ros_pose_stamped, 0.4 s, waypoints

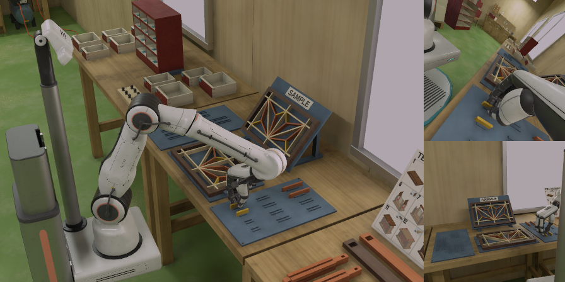R 486 -62 23, -1 10 -99, -11 99 10, 0, tips 21 56 176, 34 77 178, 10 78 178, -14 57 88, -30 57 80. Base. Camera -161 -1535 1233, 30 80 -51, 93 -36 -2
pose: {position: {x: 0.4857, y: -0.0616, z: 0.0231}, orientation: {x: 0.053, y: -0.997, z: -0.052, w: 0.003}}
gripper: {position: 0.0000}
thumb: {thumb_x: 0.0214, thumb_y: 0.0562, thumb_z: 0.1755}
index: {index_x: 0.0345, index_y: 0.0769, index_z: 0.1780}
middle: {middle_x: 0.0097, middle_y: 0.0782, middle_z: 0.1780}
ring: {ring_x: -0.0137, ring_y: 0.0569, ring_z: 0.0883}
little: {little_x: -0.0297, little_y: 0.0567, little_z: 0.0797}
base: {forward: 0.0000, left: 0.0000, turn_left: 0.000}

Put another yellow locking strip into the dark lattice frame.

pose: {position: {x: 0.4852, y: -0.0618, z: 0.0310}, orientation: {x: 0.054, y: -0.997, z: -0.051, w: 0.003}}
gripper: {position: 0.0005}
thumb: {thumb_x: 0.0243, thumb_y: 0.0836, thumb_z: 0.1643}
index: {index_x: 0.0307, index_y: 0.0621, index_z: 0.1721}
middle: {middle_x: 0.0080, middle_y: 0.0632, middle_z: 0.1700}
ring: {ring_x: -0.0141, ring_y: 0.0578, ring_z: 0.0829}
little: {little_x: -0.0297, little_y: 0.0580, little_z: 0.0754}
